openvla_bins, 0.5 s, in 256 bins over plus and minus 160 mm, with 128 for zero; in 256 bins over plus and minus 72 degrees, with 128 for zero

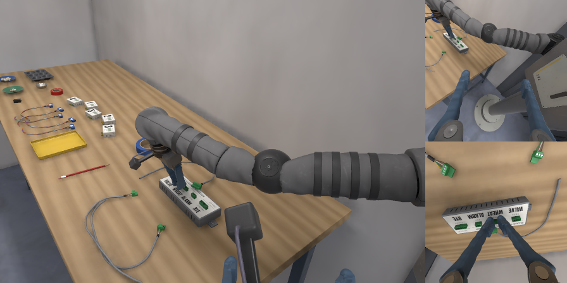R -107 131 974, 20 72 66, -63 -43 65, 8. L 89 168 376, 33 9 94, 94 -2 -33, 124. Camera 680, 6 -86 -51

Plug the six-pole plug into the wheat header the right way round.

132 119 125 122 120 134 44 128 128 128 128 128 128 255
